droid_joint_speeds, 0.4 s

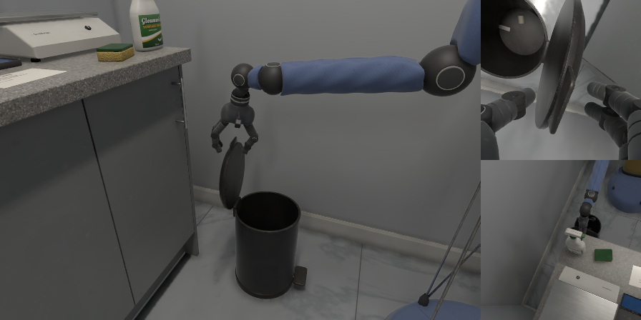R joints 14 5 -2 75 5 -77 -21, 810 -317 585, 19 -10 -98, 94 29 16, 68, tips 0 -46 177, 15 45 178, -15 45 178. Torso joints 826. Camera 463 592 1060, 29 -83 -48, -94 -33 0

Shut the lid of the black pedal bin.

[0.00, 0.00, 0.00, -0.02, 0.00, 0.02, 0.00, 0.55, 0.000, 0.000, 0.000, 0.000, 0.000, 0.000, 0.000, 0.000, 0.000, 0.000]
